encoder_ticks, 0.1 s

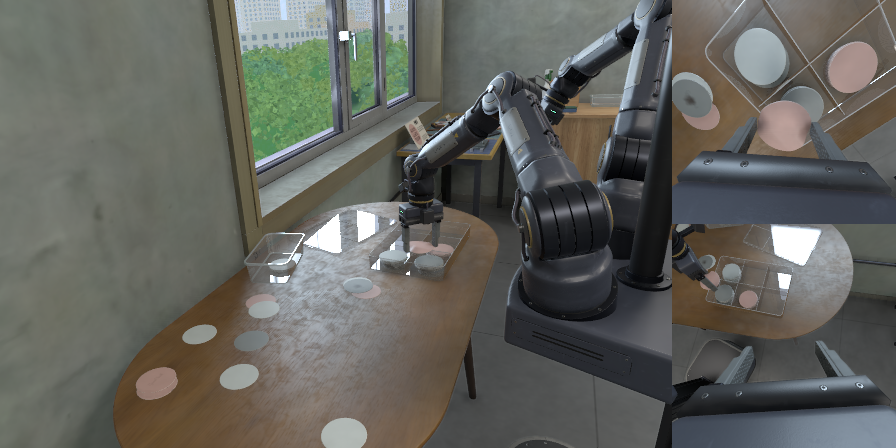R joints 71 9 28 96 14 57 -88, 398 -474 1064, 43 27 -86, 53 -84 0, 88. L joints -53 80 -45 72 36 54 -19, 508 -75 840, 0 1 -100, -49 -87 0, 76. Torso joints 550. Base. Camera -167 956 1398, 65 -67 -37, -73 -68 -6
2860,2152,2364,3135,2211,2694,1052,88,1442,2957,1532,2865,2458,2662,1835,76,550,0,0,2048

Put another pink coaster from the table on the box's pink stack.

2860,2151,2364,3134,2211,2696,1052,88,1436,3012,1534,2739,2455,2724,1915,76,549,0,0,2048
